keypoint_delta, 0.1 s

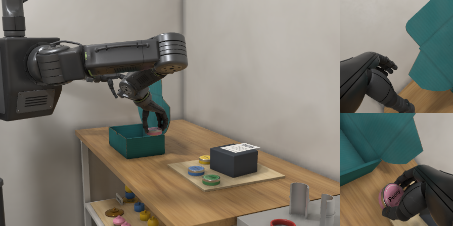R -63 333 1478, 1 100 0, 74 -1 67, 48, tips 13 11 105, 17 71 105, 3 72 105, -11 65 102, -23 67 92. L -209 243 1866, 55 83 10, -81 56 -15, 72, tips 13 3 105, 18 -82 105, 3 -82 105, -10 -82 102, -23 -81 89. Base. Camera 464, 0 18 98, 100 1 0

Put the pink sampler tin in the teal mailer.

R467501557509499510487499490t501538487i499477496m502485497r501496499l500500500 L500501501496502500504497501t500500500m500500500r500500500l500498500 B500500500
